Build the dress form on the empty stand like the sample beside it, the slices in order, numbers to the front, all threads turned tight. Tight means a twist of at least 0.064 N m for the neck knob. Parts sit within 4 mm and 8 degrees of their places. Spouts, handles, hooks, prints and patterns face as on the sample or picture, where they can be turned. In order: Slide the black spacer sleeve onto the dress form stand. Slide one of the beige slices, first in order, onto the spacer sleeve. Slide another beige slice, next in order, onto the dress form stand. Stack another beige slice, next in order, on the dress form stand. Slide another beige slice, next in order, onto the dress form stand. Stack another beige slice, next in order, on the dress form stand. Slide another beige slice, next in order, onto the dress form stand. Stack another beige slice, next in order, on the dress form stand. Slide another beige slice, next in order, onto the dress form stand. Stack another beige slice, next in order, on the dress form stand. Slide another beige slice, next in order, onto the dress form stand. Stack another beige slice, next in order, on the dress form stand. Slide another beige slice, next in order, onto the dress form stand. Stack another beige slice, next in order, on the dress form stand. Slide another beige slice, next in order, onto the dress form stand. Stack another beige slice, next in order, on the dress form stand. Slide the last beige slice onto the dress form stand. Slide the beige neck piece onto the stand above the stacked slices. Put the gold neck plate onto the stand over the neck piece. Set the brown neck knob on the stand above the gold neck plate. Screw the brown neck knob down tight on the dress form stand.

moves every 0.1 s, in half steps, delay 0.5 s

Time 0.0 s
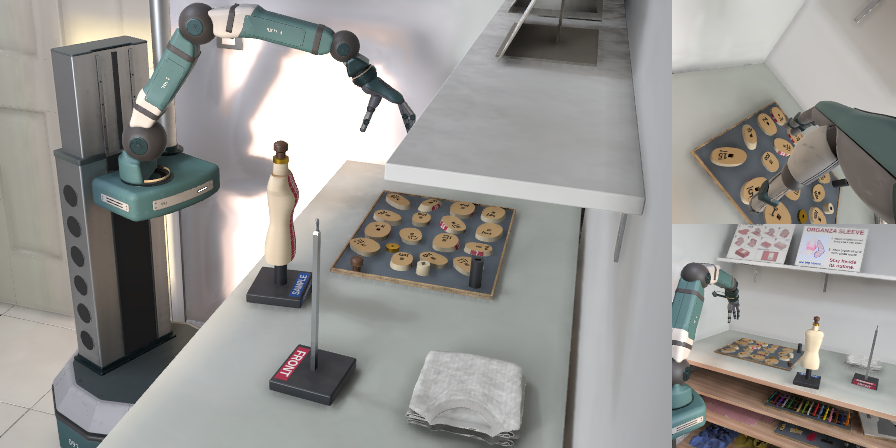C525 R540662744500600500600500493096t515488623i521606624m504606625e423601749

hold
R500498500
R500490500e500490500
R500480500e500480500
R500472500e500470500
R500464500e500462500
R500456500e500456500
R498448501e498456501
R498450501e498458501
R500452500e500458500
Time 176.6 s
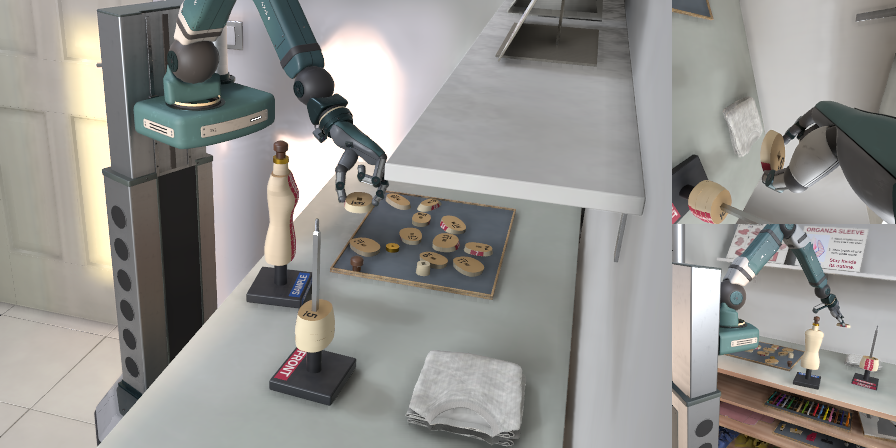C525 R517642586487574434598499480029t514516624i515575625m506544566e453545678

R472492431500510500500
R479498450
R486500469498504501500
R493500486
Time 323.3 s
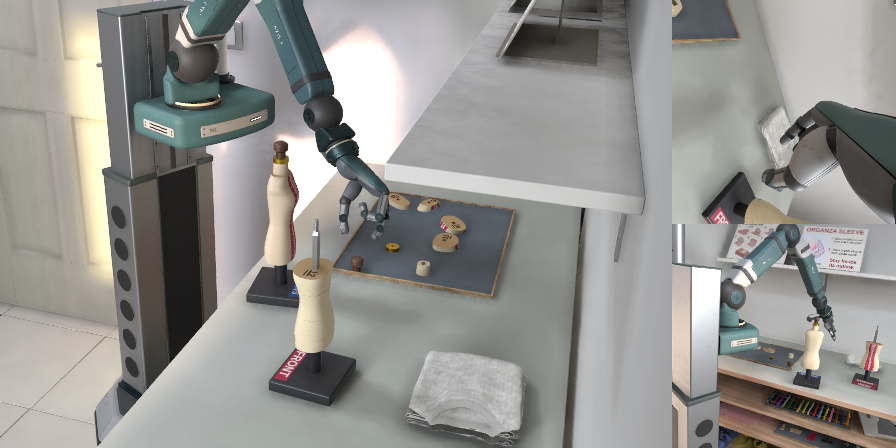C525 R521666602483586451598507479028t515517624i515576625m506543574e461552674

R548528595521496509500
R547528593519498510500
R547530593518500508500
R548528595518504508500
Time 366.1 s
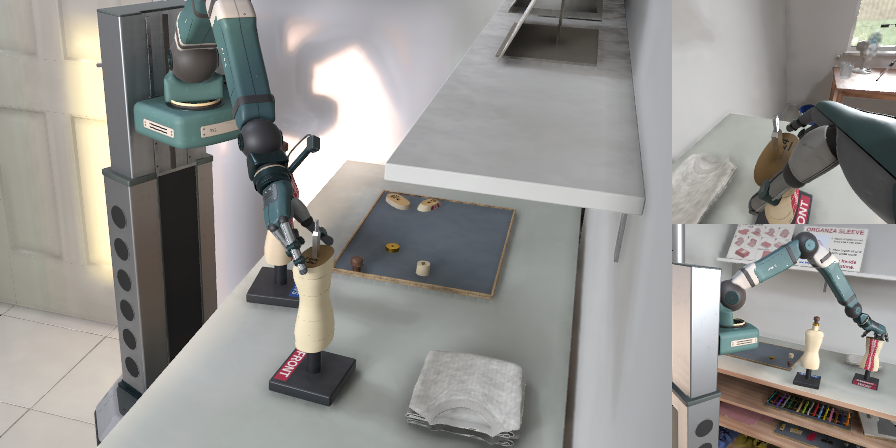C525 R499655552564573476466499406072t516487623i515605624m506543572e448562655

Rt499500500
hold
hold
Rt502499500
hold
Rt500499500
Rt498500500
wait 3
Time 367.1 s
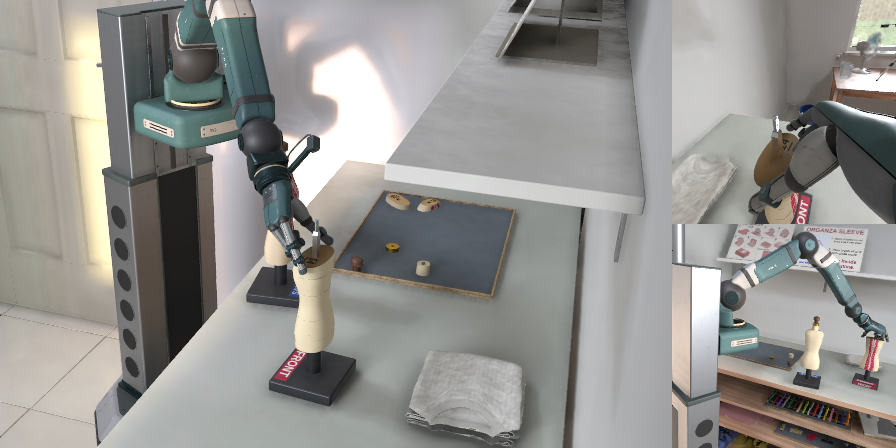C525 R499655552564573476466499406072t516488623i515606624m506544574e448562655

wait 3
R491488503t501512502i500483502
R479478508500502500500
R468474516500504500500t500514501i500486501
R463478522500504500500t500510500i500490500
R472486538t500509500i500490500
R486492554t500511500i500491500
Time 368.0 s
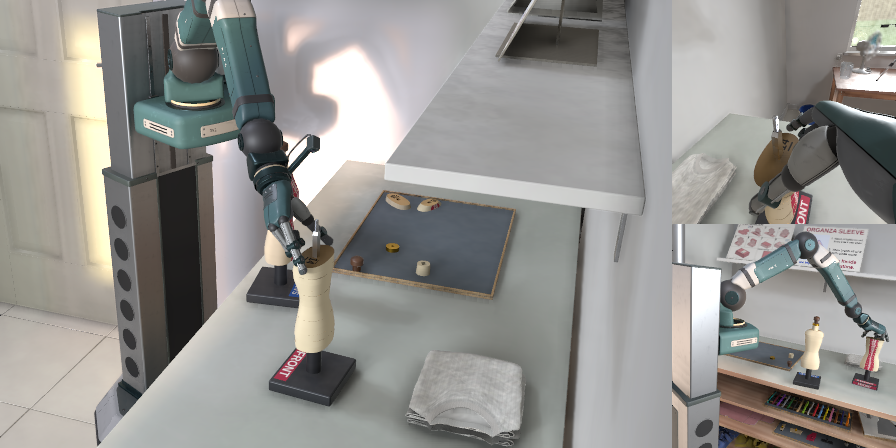C525 R499655552564573476466499406071t515488623i515605624m506544574e448562655

R501496577503496501500t500510500i500496500
R513500593503492503500t500499500i500498500
R522502600507486508500t500501499i500494499m500500498
R528502603513482512500t500502500i500499500m500500501
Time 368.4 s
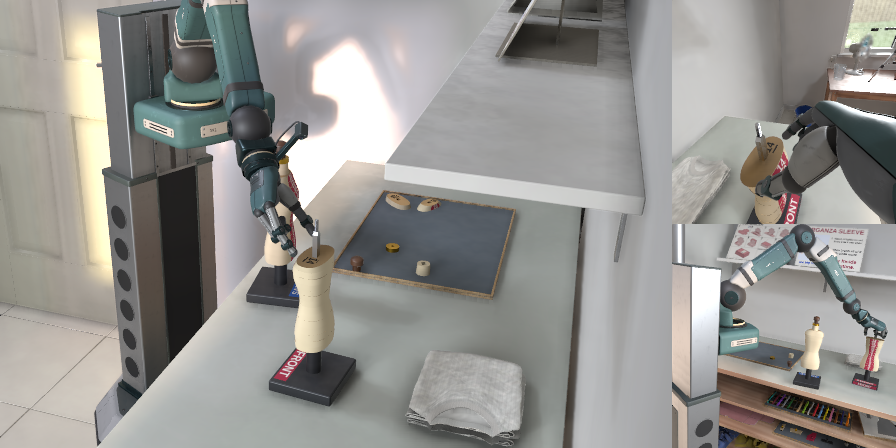C525 R492650558563573474463499407043t516506625i515583626m506544574e445555661

R534502603518478519500m500500501
R536504602521474522500t500501500i500501500
R540508601522470526500t500502500i500501500
R541510598521466528500
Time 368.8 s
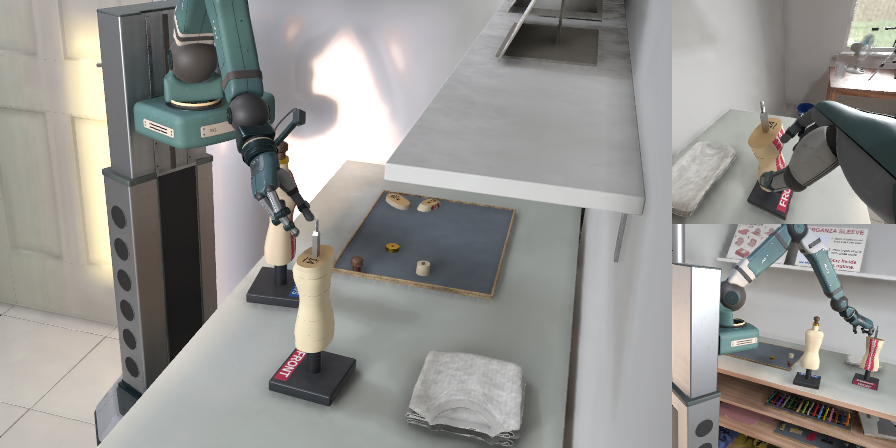C525 R493649576563575479469500405034t515511625i515577626m506544573e444547670

R540514592519464529500
R539514588517462530500
R539516582515458529500
R539516575512456527500
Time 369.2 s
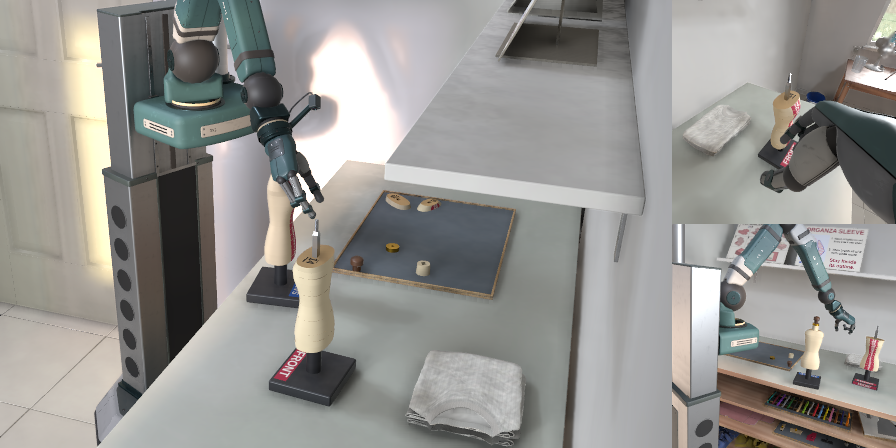C525 R499651598552586500485510402031t515514625i515577626m506544574e444541680

R537518570509456524500
R533518567506456521500
R533520565503454520500
R531520561503454518500
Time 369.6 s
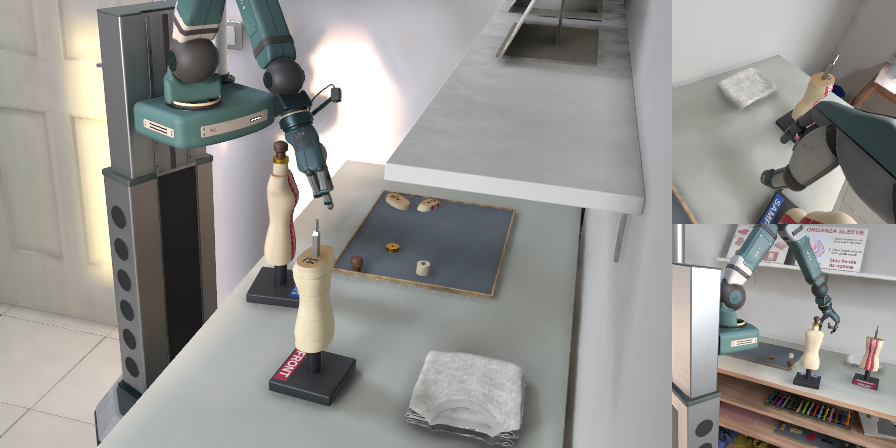C525 R506654618529593523509521403030t516516625i515578626m506544574e447539685

R531520559502454516500
R528520558499452515500
R528520558499452513500
R528522558499452513500
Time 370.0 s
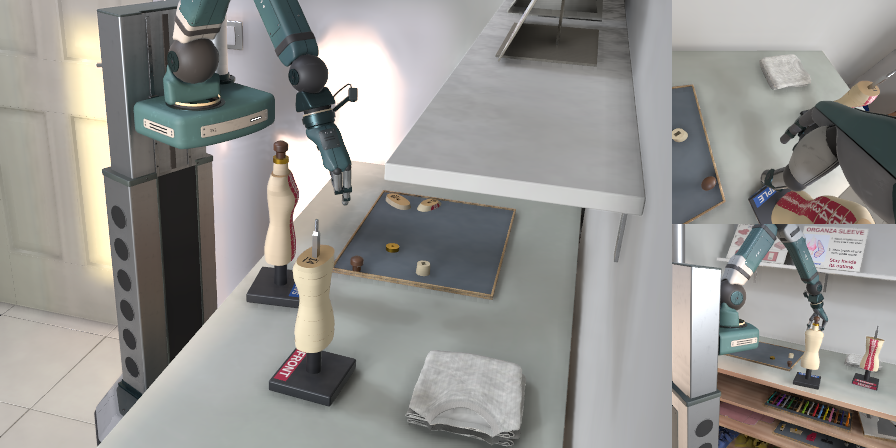C525 R511658632504595532536529411030t516516625i515578626m506544574e452540687

R527524562497456510500
R528526571498462507500
R533530582499468503500
R534534592500474500500
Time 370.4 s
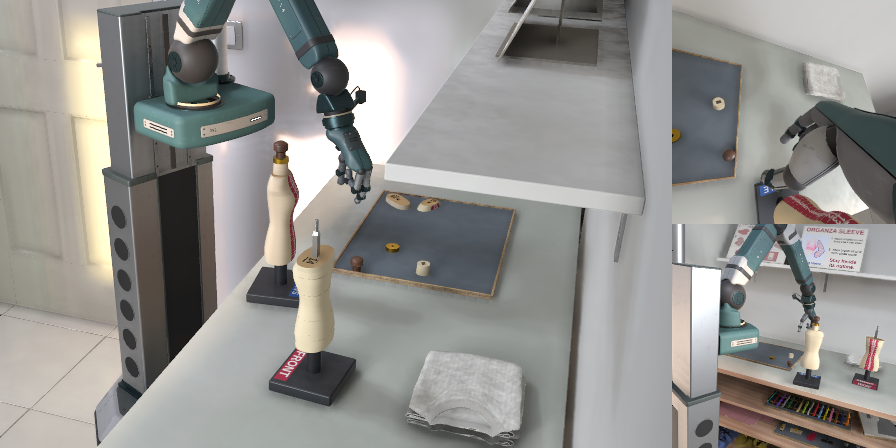C525 R516663644481594529561534429030t516516625i515578626m506544574e458542688

R534536598500474500500
R536536602500474500500
R535534604500474500500
R533532607500474500500
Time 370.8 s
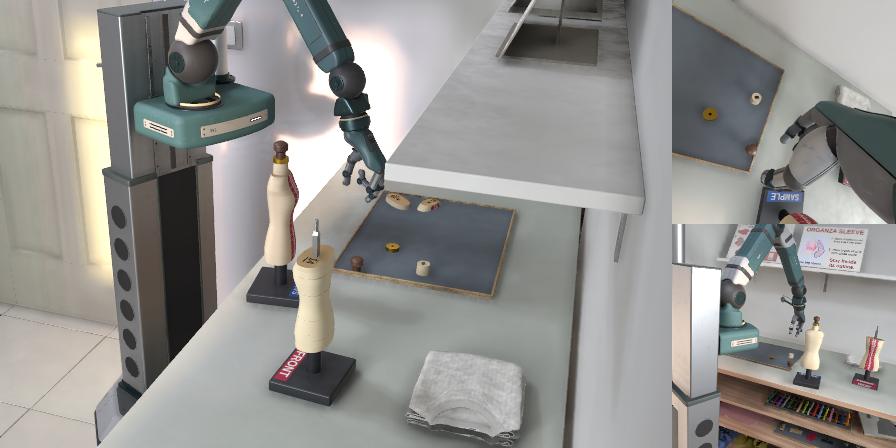C525 R522668658469593520578537449030t516516625i515578626m506544574e464544692

R533532607500474500500
R531532606500474500500
R531528606500476500500
R530528608502476499500
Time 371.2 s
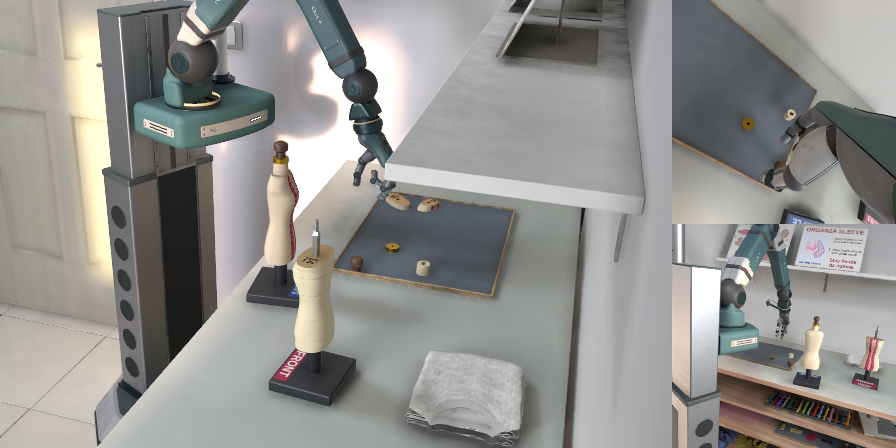C525 R528675676465593515585538463030t516516625i515578626m506544574e469546696

R528528609499474498500
R526526610499474498500
R525528608500474500500
R525530608500476500500
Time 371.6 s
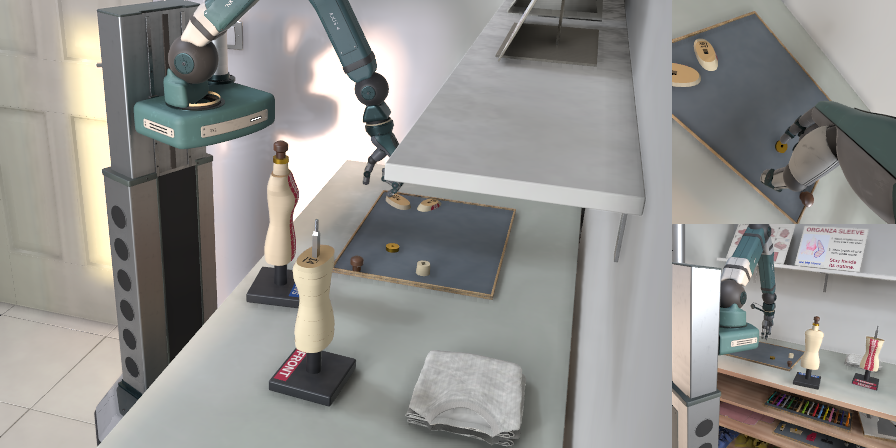C525 R535683700463592507591538483030t516516625i515578626m506544574e479550707

R524536604502478499500
R522540599501480497500
R518542583501482497500
R515542563500488500500
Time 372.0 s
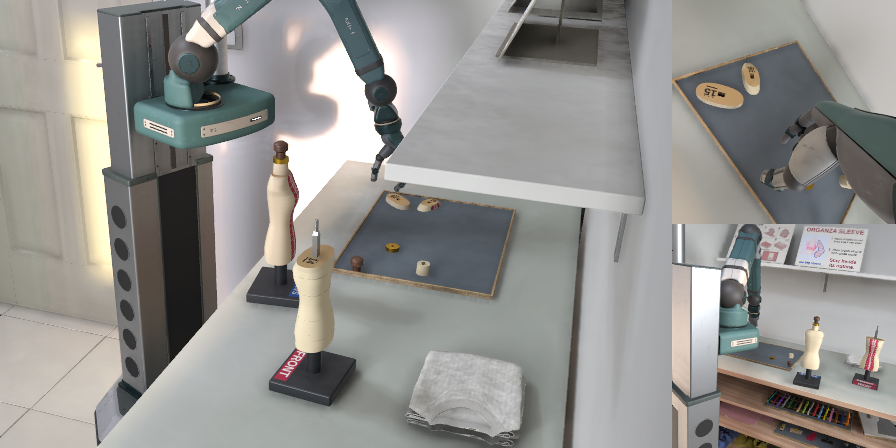C525 R540688720462593500593538499030t516516625i515578626m506544574e484554715

R508538540500494500500
R503530520
R500514506499498498500
hold
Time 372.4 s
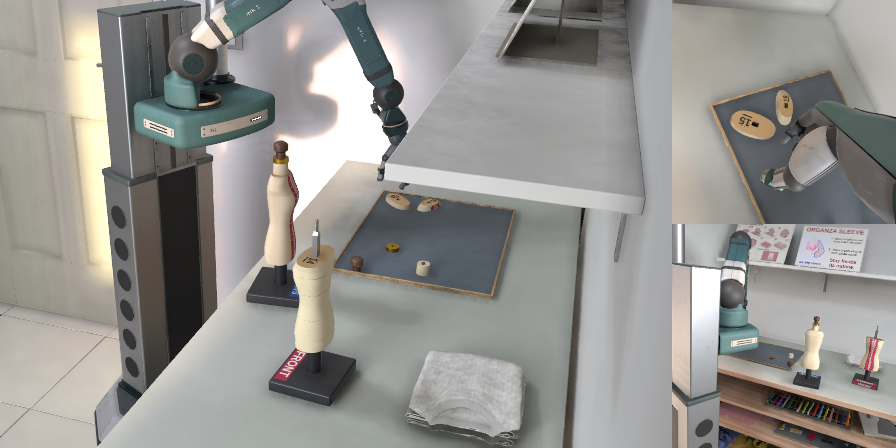C525 R545696740463593494592538514030t516516625i515578626m506544574e490562727

R500500500
hold
R498500501
R491500505500500500500
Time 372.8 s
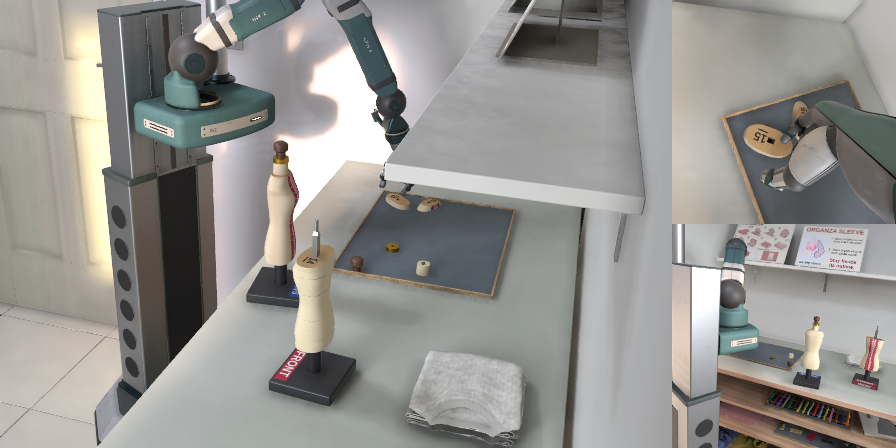C525 R547703747463593492591538519030t516516625i515578626m506544574e495569733

R487502511500498500500
R487510511
R491518505500498500500
R496520501
R500516500
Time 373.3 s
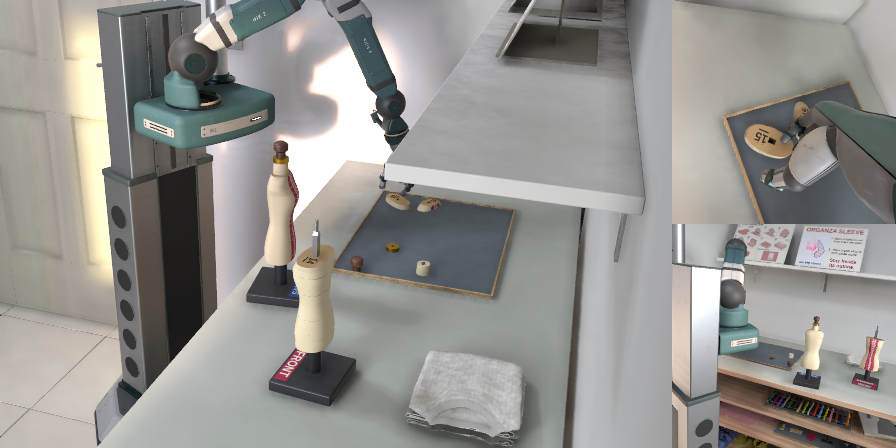C525 R546704748463593492591537519030t516516625i515578626m506544574e494569733

R500510500
Ri500501500
hold
hold
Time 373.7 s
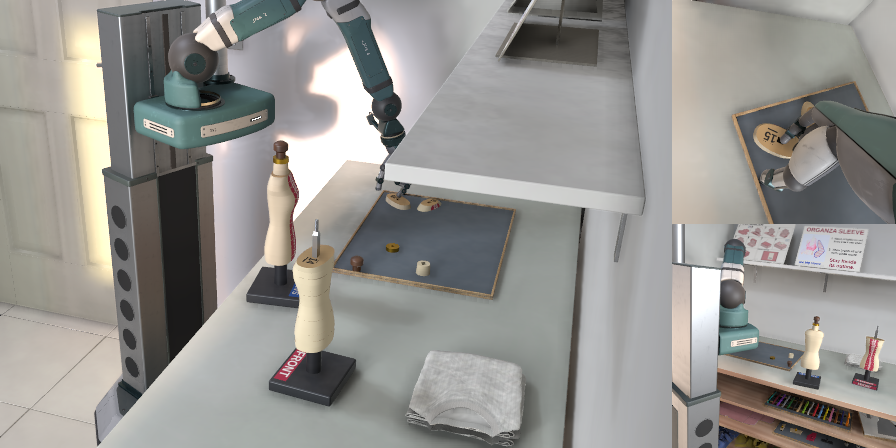C525 R545706749463593492590537521030t516516625i515578626m506544574e495570734

R499502492500502500500i499503500
R499502481500504500500i499504500
R502500471501506502500
R505500462501508502500
R505502456500510500500
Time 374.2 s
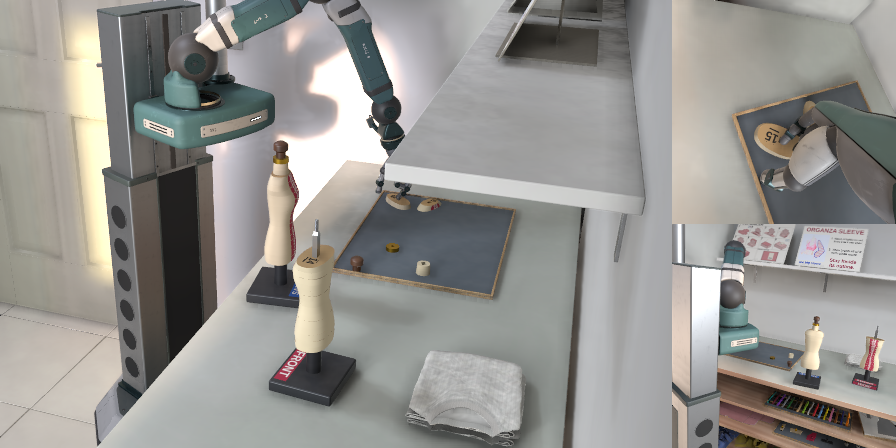C525 R545708749464593492591537521029t516516625i515575625m506544574e496572734

R503502452500510500500
R505502449500510500500
R506502449501512502500
R504502447501512502500
